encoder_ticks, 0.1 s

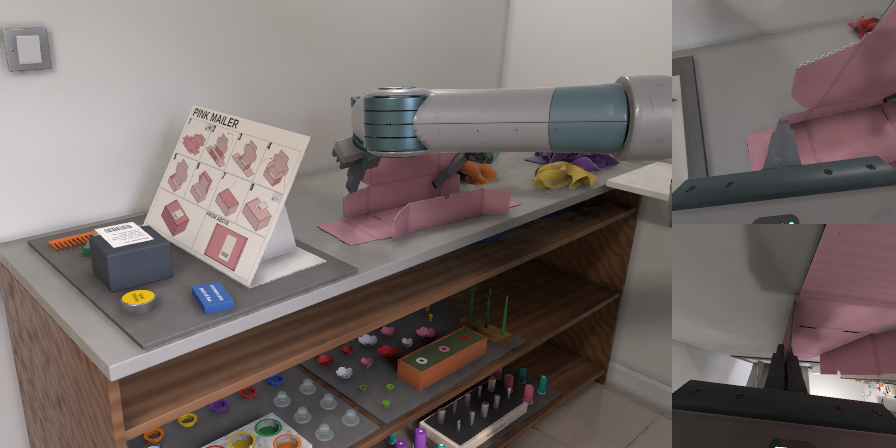R joints 69 46 -83 74 -47 47 -71, 737 -189 890, 22 81 -54, -95 30 5, 2. L joints 86 34 -95 88 -108 47 -140, 793 105 936, 49 -36 -79, -41 -90 16, 0. Torso joints 702. Base. Camera -78 1256 1381, 58 -73 -35, -78 -63 2
2835,2573,1108,2896,1517,2584,1243,2,3031,2434,963,3053,819,2587,454,0,702,0,0,2048

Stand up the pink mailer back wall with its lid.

2833,2573,1109,2893,1518,2584,1237,0,3007,2367,964,2896,828,2525,381,0,700,0,0,2048
